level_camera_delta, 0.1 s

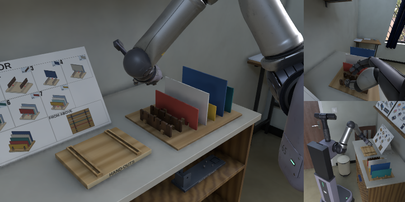R -32 311 785, -42 69 60, 81 -1 58, 22, tips 13 21 104, 20 56 105, 5 56 105, -8 34 55. Base. Camera 524, 0 44 90, 100 0 0

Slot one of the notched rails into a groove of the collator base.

R525522494481496486495t500502500i500499500m500500500r500500501 B500500500
